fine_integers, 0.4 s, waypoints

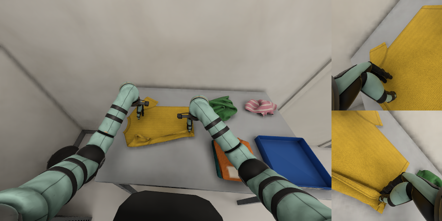R 487 -87 29, -42 0 -91, 91 0 -42, 0, tips 13 32 105, 18 41 105, 3 40 105. L 542 188 50, -36 0 -93, -93 0 36, 31, tips 9 -18 104, 22 -59 109, 1 -64 108. Base. Camera 120 7 605, 65 6 -76, 8 -100 -1
48653,-8743,2948,-19812,-19853,4401,0,1317,3197,10481,1842,4113,10518,318,3999,10456,54183,18816,4977,20163,-20224,-3845,3095,942,-1787,10389,2171,-5913,10869,98,-6370,10776,0,0,0

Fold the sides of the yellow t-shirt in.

48672,-8830,2943,-19866,-19889,4329,52,1802,6736,8435,1412,1793,9114,427,2898,9747,50196,18500,5977,20808,-20966,-2557,4947,1096,-835,10334,1938,-7072,10579,313,-6935,10606,-2,27,1
